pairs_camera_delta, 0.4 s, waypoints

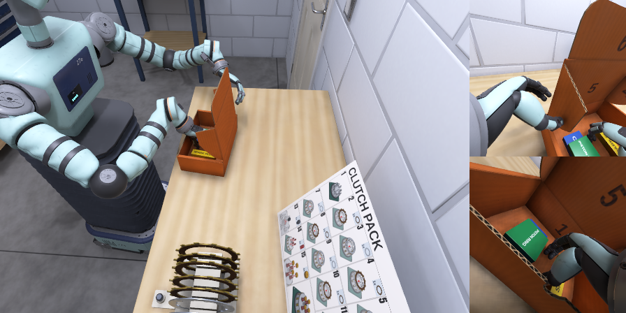R -111 -34 977, 2 64 77, 98 12 -13, 40, tips 12 13 104, 18 66 105, 4 65 105. L -20 -203 953, -15 99 -2, -98 -14 14, 45, tips 12 -12 104, 18 -69 105, 4 -70 105. Base. Camera 745, -1 -64 -77

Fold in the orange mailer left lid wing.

R: position x=+0 y=+7 z=+8 rotation rx=-0.1 ry=+0.1 rz=+0.3 grip=+2 thumb thumb_x=+8 thumb_y=+0 thumb_z=+1 index index_x=+0 index_y=+1 index_z=+0 middle middle_x=+0 middle_y=+1 middle_z=+0 | L: position x=+3 y=+18 z=-20 rotation rx=+0.0 ry=-0.1 rz=+0.0 grip=-31 thumb thumb_x=+1 thumb_y=-22 thumb_z=-3 index index_x=-1 index_y=+15 index_z=-2 middle middle_x=+0 middle_y=+7 middle_z=-1 | base forward=+0 left=+0 turn_left=+0.0
